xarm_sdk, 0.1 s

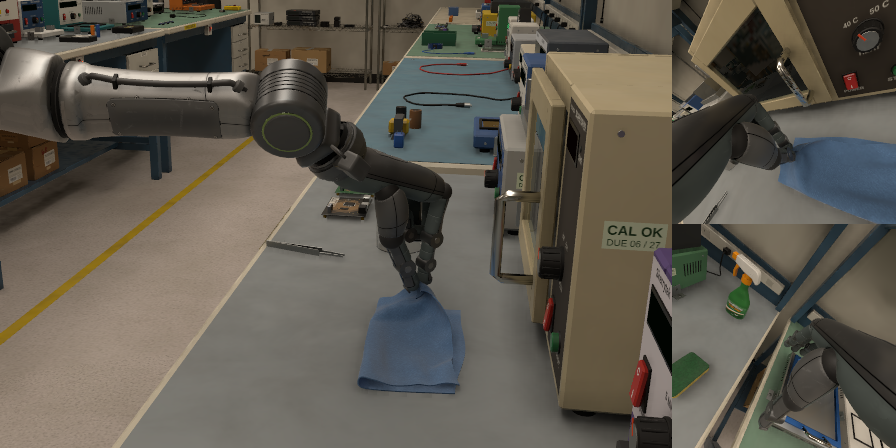R 688 -495 1093, 0 0 -100, 100 0 0, 114, tips 18 -13 147, 25 124 148, 5 125 149, -15 125 145, -33 123 122. L 661 675 917, 14 11 -98, -78 -60 -18, 0, tips 19 -44 150, 21 -59 149, 7 -54 74, -12 -52 66, -26 -50 61. Camera 704 -190 1253, -15 94 -31, 99 16 1
right.set_servo_cartesian([687.7, -495.0, 1093.0, -179.9, 0.1, 90.0])
right.set_gripper_position(850)
right.move_thumb(17.7, -12.6, 147.0)
right.move_index(25.1, 124.1, 148.4)
right.move_middle(4.7, 124.6, 149.1)
right.move_ring(-14.9, 125.1, 144.7)
right.move_little(-33.4, 122.9, 122.4)
left.set_servo_cartesian([660.9, 674.7, 917.3, -169.7, -0.1, -52.3])
left.set_gripper_position(0)
left.move_thumb(18.9, -44.1, 149.9)
left.move_index(21.3, -59.5, 148.9)
left.move_middle(7.5, -53.8, 74.3)
left.move_ring(-11.8, -51.5, 66.4)
left.move_little(-26.0, -49.7, 60.5)

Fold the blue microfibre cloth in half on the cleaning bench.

right.set_servo_cartesian([688.4, -495.0, 1092.6, -179.9, 0.0, 90.0])
left.set_servo_cartesian([673.8, 676.0, 896.2, -169.0, -0.5, -50.9])
left.set_gripper_position(2)
left.move_thumb(20.1, -68.5, 141.7)
left.move_index(22.9, -41.1, 141.0)
left.move_middle(7.5, -53.0, 74.8)
left.move_ring(-12.4, -51.1, 66.8)
left.move_little(-25.3, -48.9, 61.1)
